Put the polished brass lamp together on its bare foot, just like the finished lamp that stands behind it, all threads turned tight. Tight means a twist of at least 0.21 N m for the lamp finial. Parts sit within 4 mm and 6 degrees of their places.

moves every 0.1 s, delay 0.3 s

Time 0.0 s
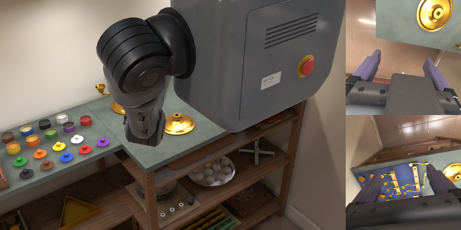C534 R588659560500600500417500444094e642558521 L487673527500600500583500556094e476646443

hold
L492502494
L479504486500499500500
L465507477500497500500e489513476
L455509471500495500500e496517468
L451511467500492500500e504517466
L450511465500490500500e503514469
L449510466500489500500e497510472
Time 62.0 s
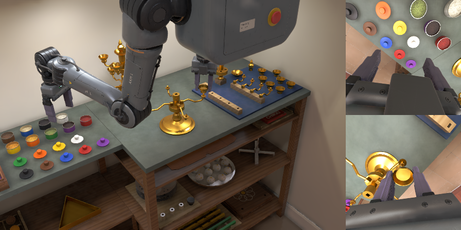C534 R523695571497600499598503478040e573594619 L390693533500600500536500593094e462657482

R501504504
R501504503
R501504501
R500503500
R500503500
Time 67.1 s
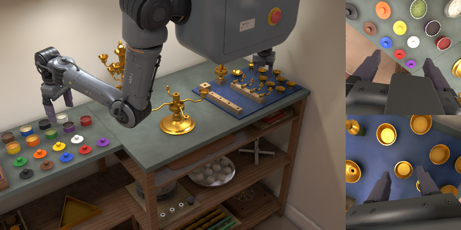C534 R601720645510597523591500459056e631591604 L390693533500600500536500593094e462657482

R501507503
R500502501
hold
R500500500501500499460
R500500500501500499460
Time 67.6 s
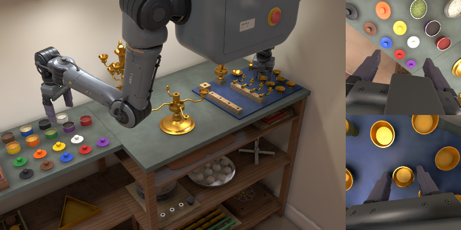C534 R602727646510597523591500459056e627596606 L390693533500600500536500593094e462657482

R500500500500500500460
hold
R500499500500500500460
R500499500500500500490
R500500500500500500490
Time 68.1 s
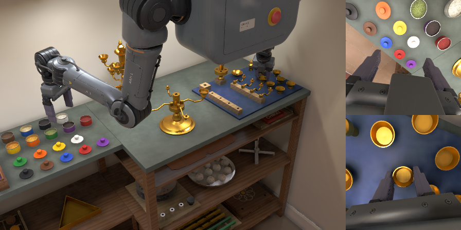C534 R602727646511596524591500459041e627596606 L390693533500600500536500593094e462657482

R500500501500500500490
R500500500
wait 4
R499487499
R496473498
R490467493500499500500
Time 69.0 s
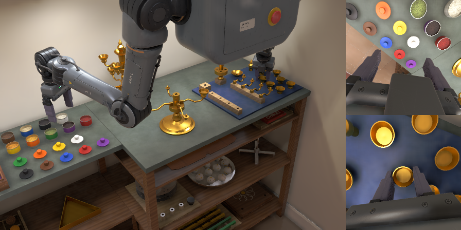C534 R602727646511597524591500459041e627596606 L390693533500600500536500593094e462657482

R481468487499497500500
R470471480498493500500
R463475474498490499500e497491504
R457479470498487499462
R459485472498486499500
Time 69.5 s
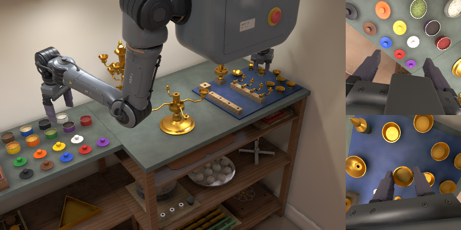C534 R597714643510597524592500461042e633589603 L390693533500600500536499593094e462657482

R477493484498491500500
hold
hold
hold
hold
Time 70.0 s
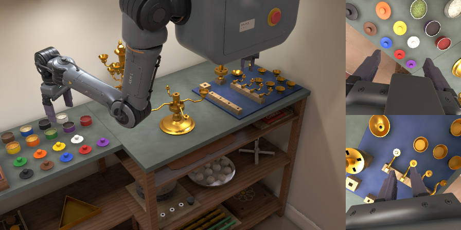C534 R578704630506597523598498481024e630587606 L390693533500600500536500593094e462657482

R508503506499511500540
R515507511499523501540
R518509513498535501540
R519511513498545501540
R518512513500550500540
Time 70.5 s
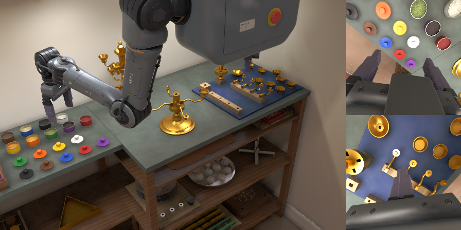C534 R580705631507597521597498475000e630587606 L390693533500600500536500593094e462657482

R518513511501550498537e481510509
R516515509502545497500
R513515508503537496500
R510518505502524497500
R506518504501511499500
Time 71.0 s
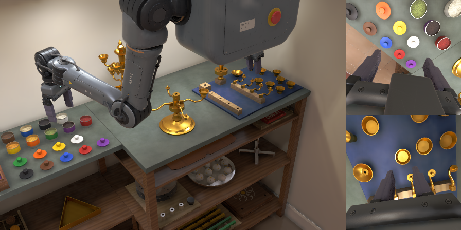C534 R590711638520598509547498412046e624591609 L390693533500600500536500593094e462657482

R503511502
hold
hold
R502508501
R504517502
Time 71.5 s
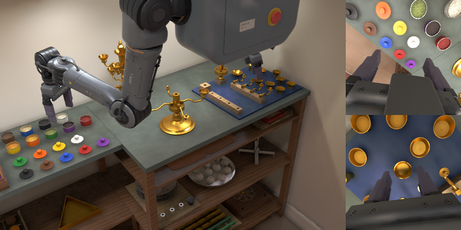C534 R594719641526597502510500400055e617598611 L390693533500600500536500593094e462657482

R504518500
R503514500
R503508501
hold
R500500500
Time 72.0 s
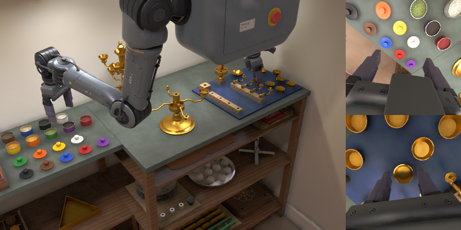C534 R596725641526597502510500401055e615601611 L390693533500600500536500593094e462657482

R500500500501500500460
R500500500501500500460
R500500500500500500460
R500500500500500500460
R500500500500500500490
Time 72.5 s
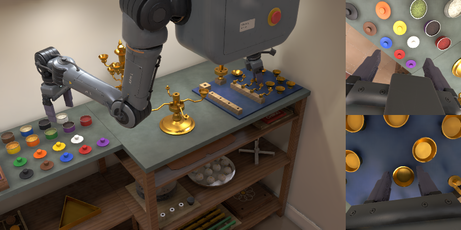C534 R596727641525597503510500401055e615602610 L390693533500600500536500593094e462657482

R500500500500500500490
R500500500500500500490
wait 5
R499487499
R497475497499499500500
R491469494499497500500
R482468488499495500500e508482501
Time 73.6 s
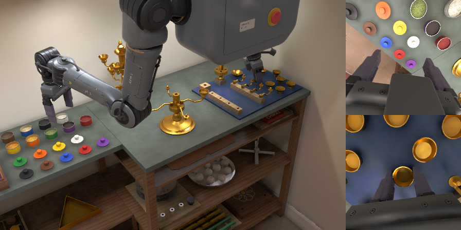C534 R596727641525597503510501401041e615602610 L390693533500600500536500593094e462657482

R472470481498490501500e503484503
R466474477496485502500
R460479472495478503500
R455482469495472504500
R452486468495469504500
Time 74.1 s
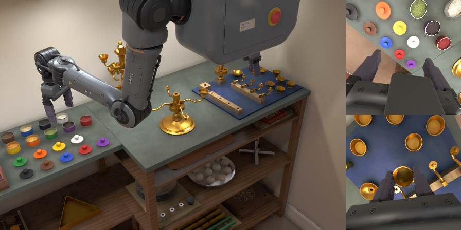C534 R588711636524597504520499402041e620593611 L390693533500600500536499593094e462657482

R452489468495467504500e478499509
R452490467495466504500
R452491467496466504500
R452491467498466504500
R451490467498466504500e464501509
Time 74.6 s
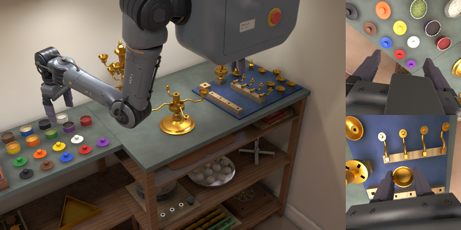C534 R564702619515599506567494426041e614592614 L390693533500600500536500593094e462657482

R451490468499466503500
R452490468500466503500
R452491467500466504500
R452491467501466503500
R451490467502466503500e449498498
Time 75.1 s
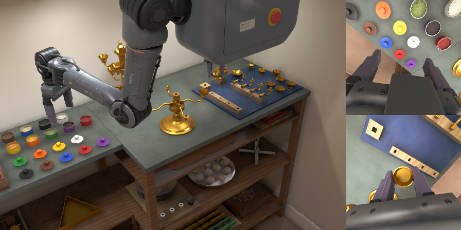C534 R537697601504600508598497483041e595593619 L390693533500600500536500593094e462657482

R451490467502466503500e448495495
R452490467503466503500
R453491467504467503500
R452491467505468503500
R452493467505470502500
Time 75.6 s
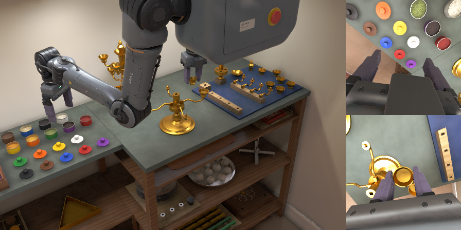C534 R510691583493599509588502547041e568593618 L390693533500600500536500593094e462657482

R453496468504476502500
R455500469504482502500
R462506473503489501500
R470511478501494501500
R482515487e484508484
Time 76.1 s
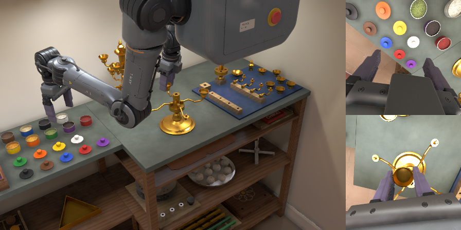C534 R484688565483598510549499587041e541592609 L390693533500600500536500593094e462657482

R492516494500499500500
R497510498
hold
hold
R500500501
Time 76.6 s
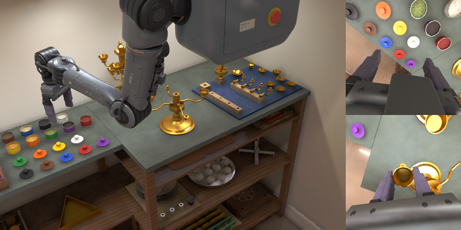C534 R470694555481598511538497593041e528596598 L390693533500600500536500593094e462657482

hold
R499501501
R498502501
R497503501499500500500
R497503501
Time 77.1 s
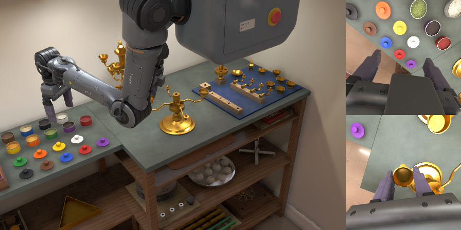C534 R469695555481598511538497593041e528597598 L390693533500600500536500593094e462657482

R497503501499500499500
R497503501499500499500
R498503501499500500500
R499503501
R499503501
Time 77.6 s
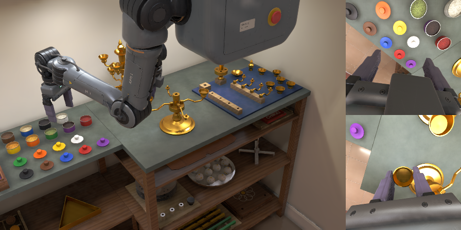C534 R468697556482598509538498593041e528598597 L390693533500600500536500593094e462657482

R499503500
R500502499
R501502499
R500504500
R500505500
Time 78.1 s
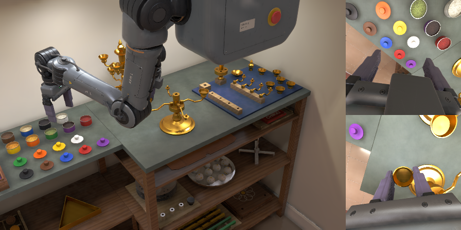C534 R467698556481598509538499593041e528599597 L390693533500600500536500593094e462657482

R500504500
R501504500
hold
hold
hold
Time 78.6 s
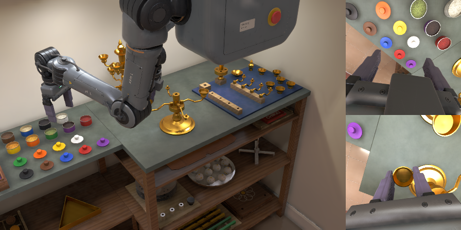C534 R467701556481598509538499593041e528600596 L390693533500600500536500593094e462657482

R500501501500500500513
hold
hold
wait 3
R501494499
R502485499
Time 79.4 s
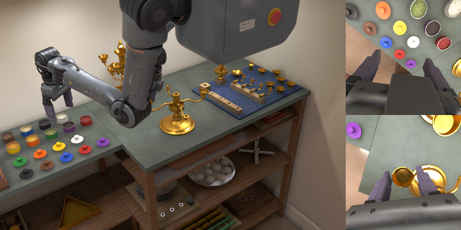C534 R468701556481598509538499593054e528600596 L390693533500600500536500593094e462657482

R507477501
R516474505
R529478513500502499500
R542485521500504499500
R551493526500507500500
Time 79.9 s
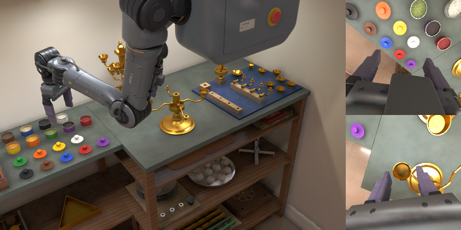C534 R470694556481598509538499593054e529597598 L390693533500600500536500593094e462657482

R555499528500510499500e546494527
R555502529500512499500e548495523
R554504529500513499500e552498520
R555506529500514499500e555499516
R555507529500514500500e559496512
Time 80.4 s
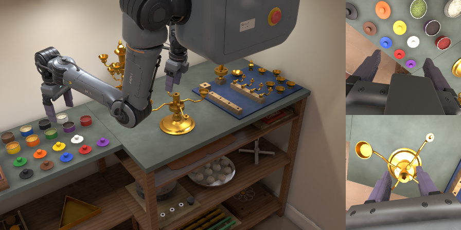C534 R495688569483598511549499587054e548592612 L390693533500600500536499593094e462657482

R554507530500515500500
R554506530500515500500
R554506529501514500500
R555506530501514500500
R555506530501514500500
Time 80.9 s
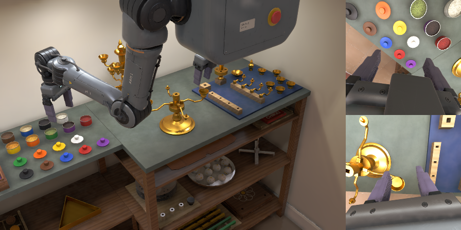C534 R525691585487598515571499570054e580590620 L390693533500600501536499593094e462657482

R555507530501514500500e567491477
R554507529501514501500e565494468
R554506530501515501500e562494464
R555506530501515501500
R554506530502514501500
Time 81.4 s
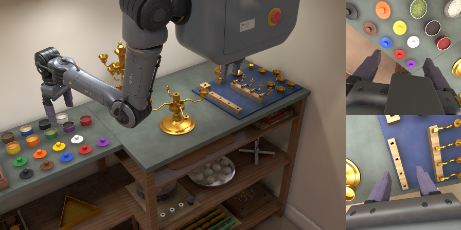C534 R556695601491598520587498549054e618587613 L390693533500600500536499593094e462657482

R554509530502514501500
R553513529501513501500
R549517528501511501500
R544521525502509501500
R536526520501506501500
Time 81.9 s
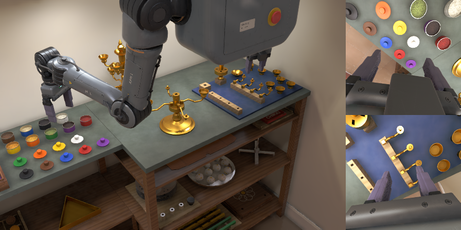C534 R586699618495597524597499523054e645583593 L390693533500600500536499593094e462657482

R526531515501504500500
R516530511501502500500
R508526506
R503518502
R500508500
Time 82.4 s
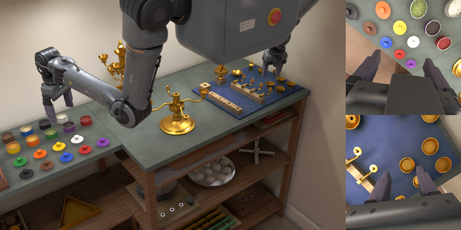C534 R606713629497597526599500511054e648583590 L390693533500600500536500593094e462657482

hold
hold
R500509502
R500517504
R500517504
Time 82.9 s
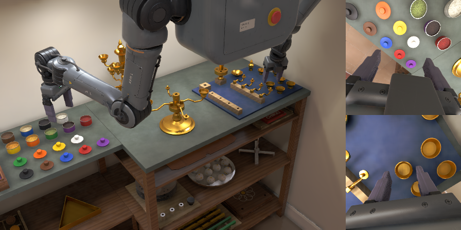C534 R607719630497597526599500511054e644587594 L390693533500600500536500593094e462657482

R500513504e493510504
R500508502
hold
hold
R500500500500500500460
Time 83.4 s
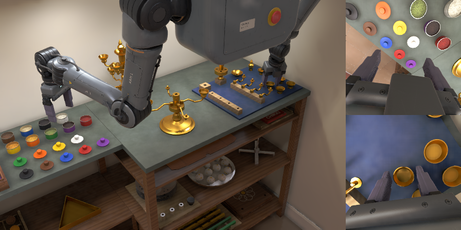C534 R607727632497597526599500511054e640591597 L390693533500600500536500593094e462657482

R500500500500500500460
R500500500500500500460
hold
R500500500500500500460
R500500500500500500490
R500500500500500500490
R500500500500500500490
